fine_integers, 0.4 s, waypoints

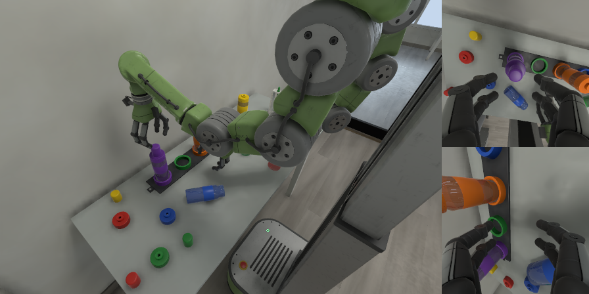R 429 65 842, 52 9 -85, -85 -4 -52, 72, tips 18 -44 147, 18 44 146, -18 44 146, -18 -44 147. L 546 233 1000, -1 -1 -100, 20 -98 1, 61, tips 18 39 147, 18 -39 146, -18 -39 146, -18 39 147. Base. Camera -4 535 1507, 45 -57 -69, -77 -64 2
42916,6462,84234,-19482,18176,-4612,7170,1822,-4417,14704,1842,4353,14648,-1842,4358,14631,-1842,-4414,14685,54603,23304,99969,31201,3091,-147,6134,1815,3873,14675,1842,-3861,14610,-1842,-3855,14602,-1842,3917,14693,0,0,0

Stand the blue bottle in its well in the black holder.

40634,9147,84400,-14987,24804,-178,7198,1817,-4403,14703,1842,4331,14649,-1842,4341,14634,-1842,-4392,14685,51354,31744,100362,30847,6107,-128,6165,1810,3872,14679,1842,-3868,14613,-1842,-3903,14600,-1842,3907,14700,2,8,2
